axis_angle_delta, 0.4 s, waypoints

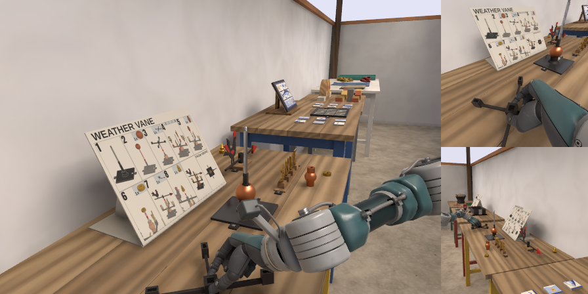R 619 235 43, 42 51 -75, 78 -63 1, 9, tips 14 30 124, 15 65 125, 6 44 69, -10 40 61, -21 40 55. Base. Camera 274 556 429, 68 -68 -28, -71 -70 -2

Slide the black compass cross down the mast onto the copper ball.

position: 1.3 -3.4 4.6; rotation: -0.01 0.01 -1.00 3.6; gripper: 0.0; thumb: 0.6 3.3 -1.5; index: 0.7 -3.3 -1.5; middle: 0.0 0.0 -0.5; ring: 0.0 0.1 -0.4; little: 0.0 0.1 -0.3
base: 0.0 0.0 0.0
